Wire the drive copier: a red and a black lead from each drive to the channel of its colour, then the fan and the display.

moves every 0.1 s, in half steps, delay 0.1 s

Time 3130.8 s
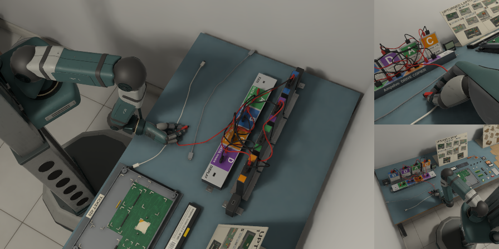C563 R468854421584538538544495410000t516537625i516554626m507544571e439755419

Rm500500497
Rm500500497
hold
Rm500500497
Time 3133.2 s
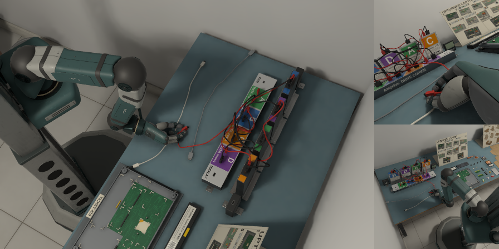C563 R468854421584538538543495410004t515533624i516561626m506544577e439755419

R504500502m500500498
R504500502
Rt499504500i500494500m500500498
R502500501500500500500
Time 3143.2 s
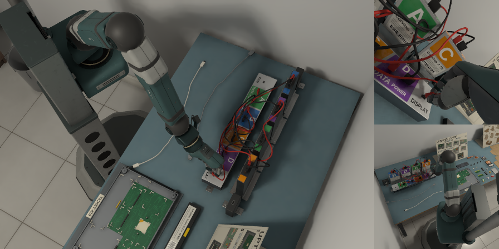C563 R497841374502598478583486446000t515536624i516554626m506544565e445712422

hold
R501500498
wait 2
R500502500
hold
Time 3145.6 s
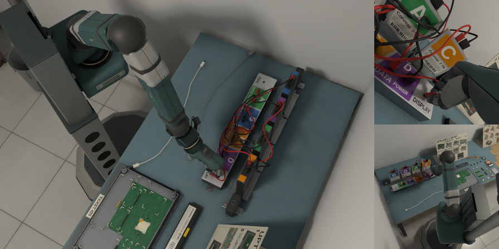C563 R497843373502598478583486446000t515536625i516554626m506544565e445714421

R500506500t501513496m500501498
hold
hold
Rt502512496i502488496
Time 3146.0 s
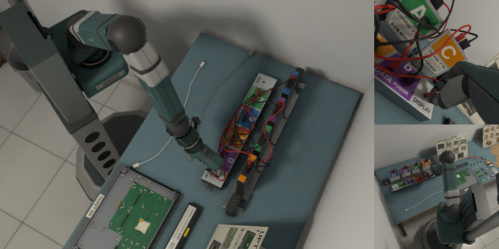C563 R497843373502598478583486446000t515536625i516554626m506545563e446714421

Rt502510497i502490497
Rt501508497i501491497
Rt501507498i501492497
Ri501493497m500499501
Rt501507498i501494498m500499502
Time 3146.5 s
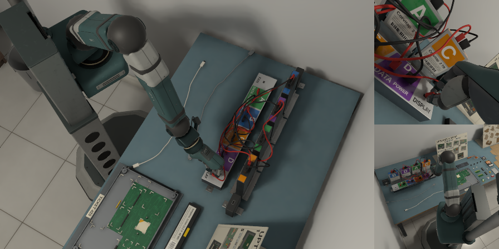C563 R497843373502598478583486446000t515536624i516554626m506545563e446714421

hold
Rt501506499m500500502
Ri501494498m500500502
R500506500
R501508503m500499502
hold
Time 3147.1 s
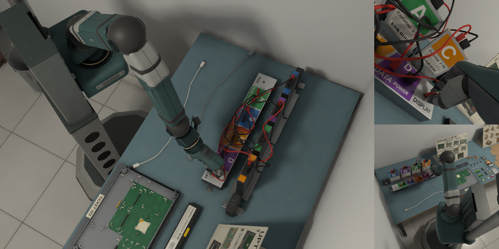C563 R497843374503598478583486446000t515535625i516554626m506544567e446714421

R501506503
R501504503t500506498
hold
hold
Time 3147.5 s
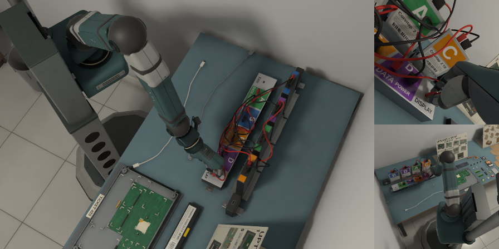C563 R498844374503598478583486446000t515535625i516554626m506544567e446714421

R502504501
hold
R499504502
hold
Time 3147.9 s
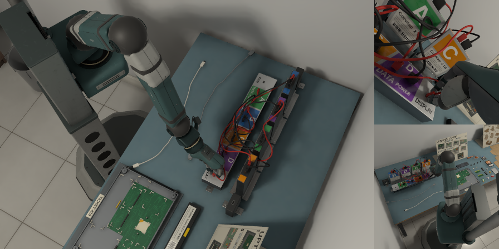C563 R498844374503598478583486446000t515535625i516554626m506544567e446714421

R500504500
hold
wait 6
R500502500t501509497i501491497
Rt501513496i502487495m500501499
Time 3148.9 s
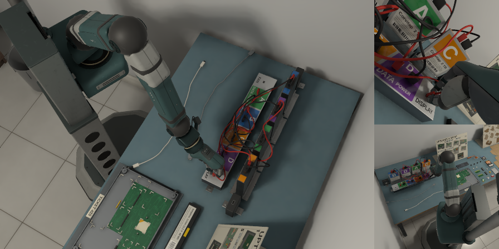C563 R498844374503598478583486446000t515536625i516554626m506544567e446714421

Rm500501498
Rm500500497
Rt502513496m500500497
hold
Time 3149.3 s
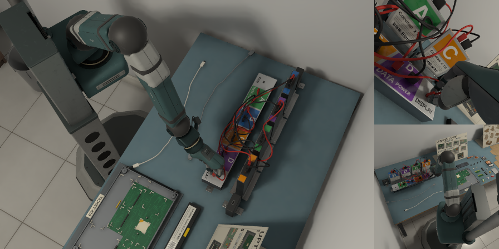C563 R498844374503598478583486446000t514536624i516553626m506544565e446714421

hold
hold
R500500500
R500496500
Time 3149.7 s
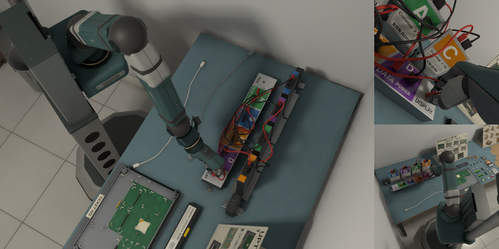C563 R498844374503598478583486446000t515536624i516553626m506544564e446714421

R500494500t502512496i502489496m500501499
R500494500t501508498i501493498
R500494500t501507498i501494498m500500501
R500494500
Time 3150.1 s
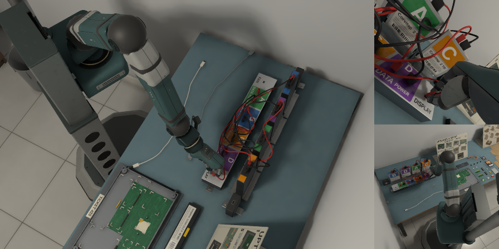C563 R498842374502598478583486446000t515536625i516554626m506545563e446713422

R500492500m500499502
R502492501
R502492501
R500494500
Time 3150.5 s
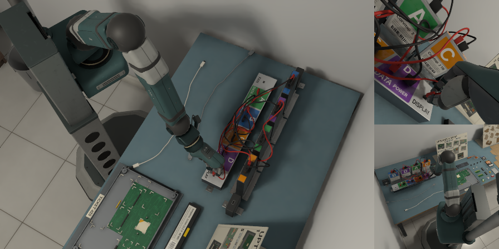C563 R498841374503598479583486446000t515536624i516554626m506544565e445712422

hold
hold
hold
R499502497504504497500
R497504496507510495500
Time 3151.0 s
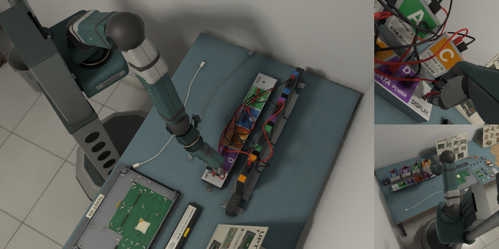C563 R498841374503598479583486446000t515536624i516554626m506544565e445712422

R497506496507512495500
R497506496507510495500
R499504497
R499502497501502498500
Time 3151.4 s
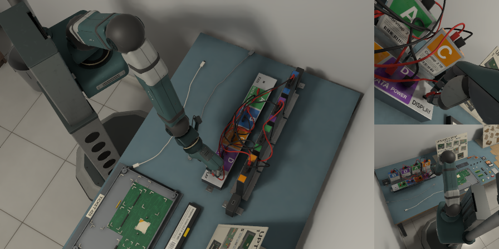C563 R497842373505599484578486439000t515536624i516554626m506544565e445713421

R500500500
hold
hold
hold
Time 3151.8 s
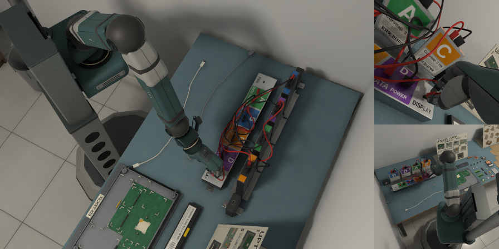C563 R497842373506598484577485438000t515536624i516554626m506544565e445713421

R502498501496494505500
R503496504492488507500
R503498504489486508500
R503500504490486506500
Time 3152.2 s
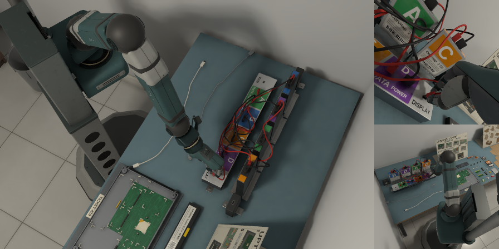C563 R498841374503598479582486445000t515536624i516554626m506544565e445713422

R501500503494492504500
hold
R500500500
hold
hold
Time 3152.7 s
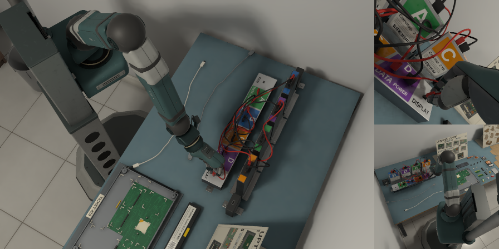C563 R498842374502597477584486448000t515536624i516554626m506544565e445713422

R498500499503504499500
R499502497504508495500
R499502497505510494500
R497500496505508494500
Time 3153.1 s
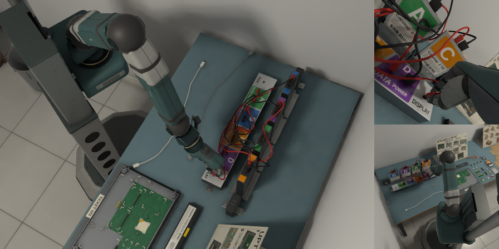C563 R498842374504598479581485444000t515536624i516554626m506544565e445713422

hold
R500500500501502498500
hold
hold
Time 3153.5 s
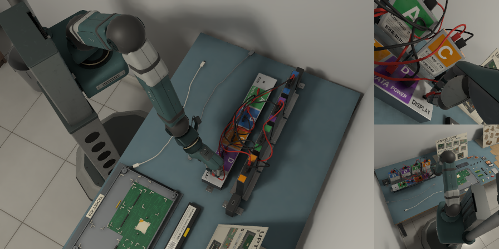C563 R498842373505598480580484442000t515536624i516554626m506544565e445713421

hold
R497500501
hold
R500502500
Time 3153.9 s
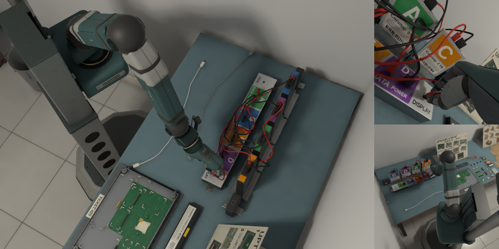C563 R497842374505598480580484442000t515536624i516554626m506544565e445713421

hold
hold
hold
R500502500
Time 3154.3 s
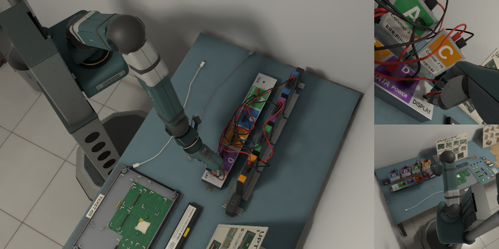C563 R497842374505598480580484442000t515536624i516554626m506544565e445713421

R498504499
R500504500
R500504500
R500504500
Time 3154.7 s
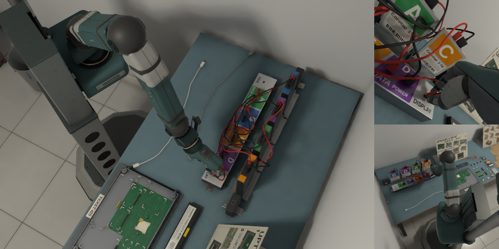C563 R497843374505598480580484442000t515536624i516554626m506544565e445714421

hold
hold
hold
R500504500
R500506500
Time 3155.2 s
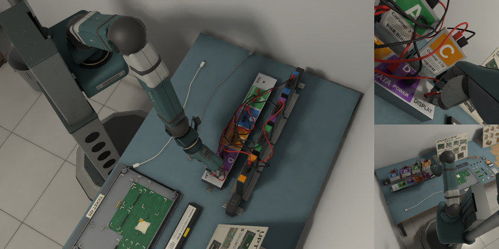C563 R497843374505598480580484442000t515536624i516554626m506544565e446714421

hold
R500504500t501508498i501492498
Rt501509497i501491497
Rt501511497i502489496m500500499
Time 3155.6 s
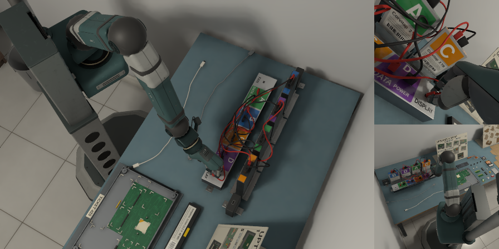C563 R497844374505598480580484442000t515536624i516554626m506544565e446714421

Rt501512496i502488495m500501498
R498506499t501514496i502487495
Rt502514496
R500506500
hold
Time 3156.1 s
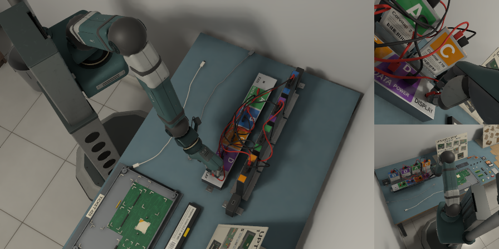C563 R497844374505598480580484442000t515536624i516554626m506545563e446715421

hold
R500500500t502512496i502488495
R500494500t502511497i502489496
Rt501509497i501491497m500500499
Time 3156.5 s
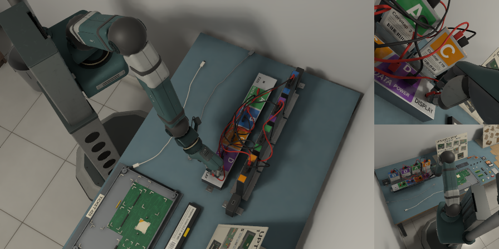C563 R497843374505598480580484442000t515536625i516554626m506545563e446714421

Rt501506498i501494498m500499500
Rt501505499i501495499m500499502
Rm500499503
Rm500499504
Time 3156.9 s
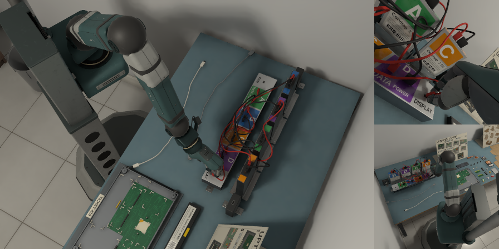C563 R497843374505598480580484442000t514535625i516554626m507544564e445714421

Rt501506498i501494498
hold
R502500501
R501498503
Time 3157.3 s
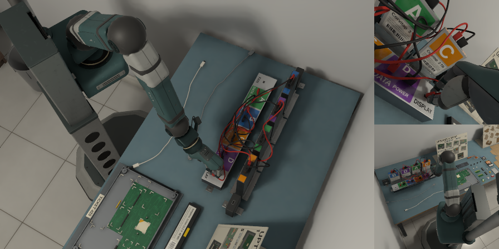C563 R497843374505598480580484442000t514535625i517554626m507544567e446714421

R502500505
R502500505
R503500504503500499500
R503500504
